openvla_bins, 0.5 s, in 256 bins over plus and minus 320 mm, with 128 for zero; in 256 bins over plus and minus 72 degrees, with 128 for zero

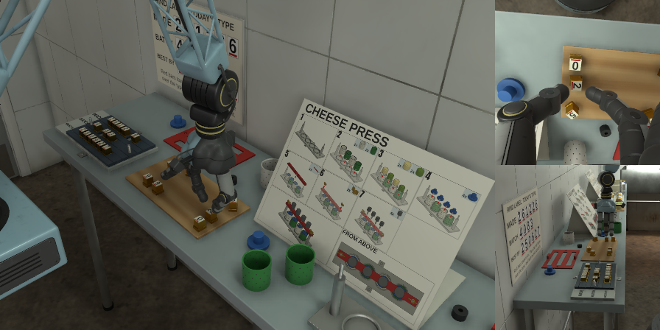R -83 75 1076, -5 81 59, -70 -45 56, 23, tips 0 -24 176, 30 123 159, 0 22 178, -30 125 157. Camera 735, 1 -83 -56

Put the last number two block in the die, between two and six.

128 135 133 128 127 128 39 128 128 128 128 128 128 128 128 128 128 128 128
